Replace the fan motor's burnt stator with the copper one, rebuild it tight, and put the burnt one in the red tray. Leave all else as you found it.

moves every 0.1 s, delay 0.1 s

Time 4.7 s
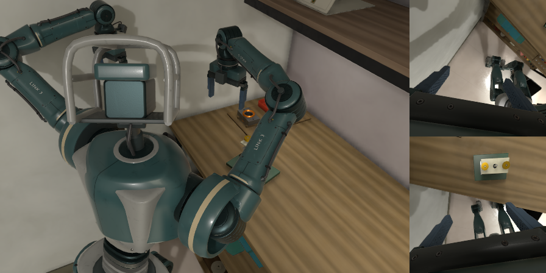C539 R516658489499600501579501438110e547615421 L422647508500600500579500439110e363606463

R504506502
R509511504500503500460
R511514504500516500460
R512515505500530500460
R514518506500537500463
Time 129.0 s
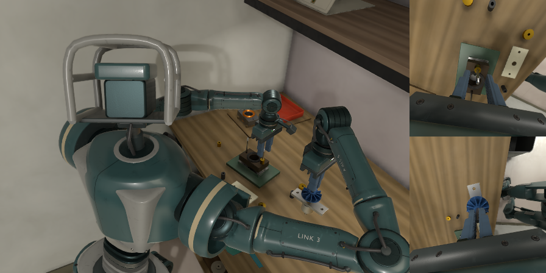C539 R571672407500600501425501434007e578641335 L553711484499600501425500434032e478657487

L499523500
L500516500
L500508500
hold
hold
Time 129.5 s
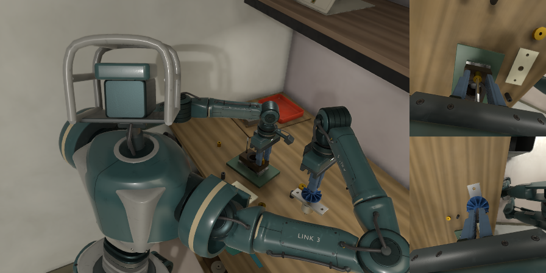C539 R571672407500600501425501434007e578641335 L553720484499600501425500434032e478663487

L500499500500500500480
hold
L500500500
hold
L500500500500500500494
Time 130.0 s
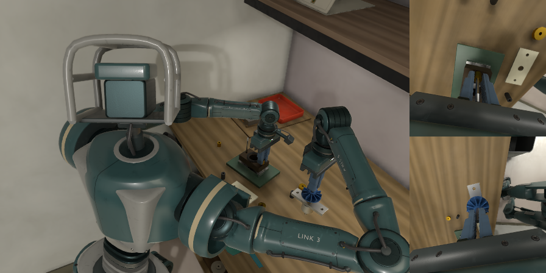C539 R571672407500600501425501434007e578641335 L553720484499600501425500434015e478663487

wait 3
L500491500
L500481500e499486502
L500473500
L500469500
L500466500
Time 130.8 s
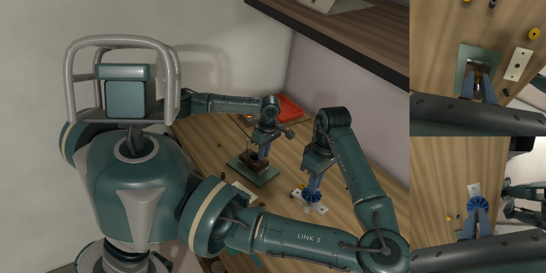C539 R571672407500600501425501434007e578641335 L553713484499600502425501434015e478658487

L499467500
L495470503
L489474507
L478484515
L468493522
